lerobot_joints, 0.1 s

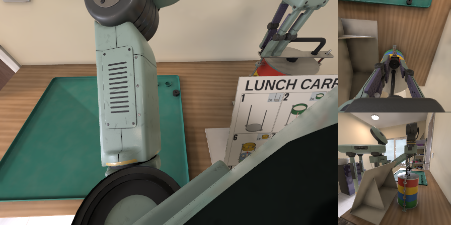R joints 20 122 68 85 58 111 0, 370 -439 237, 0 0 -100, 89 -46 0, 25. Torso joints 618. Base. Head -33 55. Camera 217 -39 437, 48 -31 -82, -54 -84 0
{"j1.pos": 20.1, "j2.pos": 121.9, "j3.pos": 68.5, "j4.pos": 85.2, "j5.pos": 57.6, "j6.pos": 111.0, "j7.pos": 0.1, "grip.pos": 20, "t1.pos": 618.3, "forward.pos": 0.0, "left.pos": 0.0, "turn_left.pos": 0.0, "pan.pos": -33.0, "tilt.pos": 54.9}

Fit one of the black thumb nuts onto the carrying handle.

{"j1.pos": 20.8, "j2.pos": 120.3, "j3.pos": 67.0, "j4.pos": 85.2, "j5.pos": 59.2, "j6.pos": 112.5, "j7.pos": 9.6, "grip.pos": 16, "t1.pos": 618.3, "forward.pos": -0.1, "left.pos": 0.0, "turn_left.pos": 0.0, "pan.pos": -33.0, "tilt.pos": 54.9}
